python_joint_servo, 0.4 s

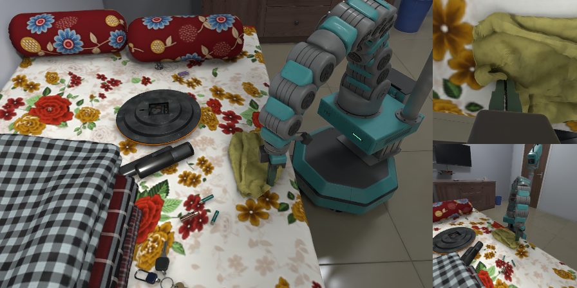R joints -6 12 -10 18 17 23 35, 604 180 15, 0 0 -100, -38 -93 0, 2. Torso joints 211. Camera 1035 641 771, -35 -62 -70, -87 49 -1
arm.servo_j([-0.112, 0.211, -0.173, 0.317, 0.294, 0.408, 0.604])
arm.gripper.move(0.002)
torso.move(0.211)

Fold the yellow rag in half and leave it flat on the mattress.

arm.servo_j([-0.120, 0.201, -0.183, 0.305, 0.319, 0.432, 0.705])
arm.gripper.move(0.000)
